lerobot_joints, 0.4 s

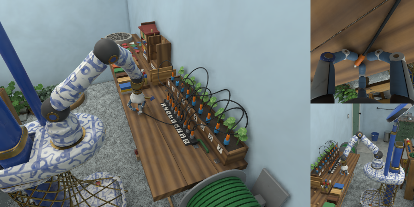R joints 9 44 40 112 142 -40 23, 444 173 0, -5 3 -100, -86 -51 3, 24, tips 0 -20 133, 17 10 133, -18 10 133. Torso joints 521. Base. Camera 278 -726 750, 24 76 -61, 95 -32 -3
{"j1.pos": 8.8, "j2.pos": 44.4, "j3.pos": 39.6, "j4.pos": 111.9, "j5.pos": 141.7, "j6.pos": -40.0, "j7.pos": 23.3, "grip.pos": 17, "thumb_x.pos": 0.0, "thumb_y.pos": -20.2, "thumb_z.pos": 132.7, "index_x.pos": 17.3, "index_y.pos": 10.3, "index_z.pos": 132.7, "middle_x.pos": -17.6, "middle_y.pos": 10.1, "middle_z.pos": 132.9, "t1.pos": 520.9, "forward.pos": 0.0, "left.pos": 0.0, "turn_left.pos": 0.0}

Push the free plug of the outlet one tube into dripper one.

{"j1.pos": 8.7, "j2.pos": 44.5, "j3.pos": 39.5, "j4.pos": 111.8, "j5.pos": 141.6, "j6.pos": -39.9, "j7.pos": 23.4, "grip.pos": 9, "thumb_x.pos": 0.0, "thumb_y.pos": -15.2, "thumb_z.pos": 132.7, "index_x.pos": 11.7, "index_y.pos": 6.5, "index_z.pos": 132.4, "middle_x.pos": -11.2, "middle_y.pos": 6.2, "middle_z.pos": 133.0, "t1.pos": 520.9, "forward.pos": 0.0, "left.pos": 0.0, "turn_left.pos": 0.0}
